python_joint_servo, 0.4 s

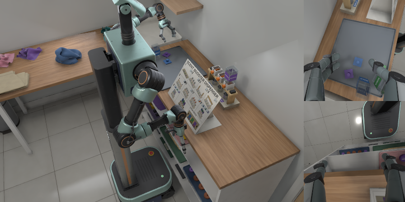R joints -40 8 135 0 -95 -80, 207 -279 40, 0 -11 -99, 9 99 -11, 126, tips 0 -75 146, 12 74 147, -12 74 147. L joints 19 60 80 82 -95 9, 501 499 246, 20 -39 -90, -96 -26 -10, 69, tips 0 44 145, 12 -42 147, -12 -42 147. Torso joints 830. Base. Camera -228 -1093 1315, 23 67 -71, 92 -38 -6
right.servo_j([-0.700, 0.138, 2.357, -0.007, -1.657, -1.396])
right.gripper.move(0.126)
right.move_thumb(0.000, -0.075, 0.146)
right.move_index(0.012, 0.074, 0.147)
right.move_middle(-0.012, 0.074, 0.147)
left.servo_j([0.326, 1.054, 1.404, 1.436, -1.650, 0.162])
left.gripper.move(0.069)
left.move_thumb(0.000, 0.044, 0.145)
left.move_index(0.012, -0.042, 0.147)
left.move_middle(-0.012, -0.042, 0.147)
torso.move(0.830)
base.move(0.000, 0.000, 0.000)

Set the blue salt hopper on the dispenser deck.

right.servo_j([-0.701, 0.138, 2.357, -0.006, -1.656, -1.395])
left.servo_j([0.328, 1.052, 1.403, 1.432, -1.652, 0.163])
left.move_index(0.012, -0.043, 0.147)
left.move_middle(-0.012, -0.043, 0.147)
base.move(0.002, -0.001, 0.020)
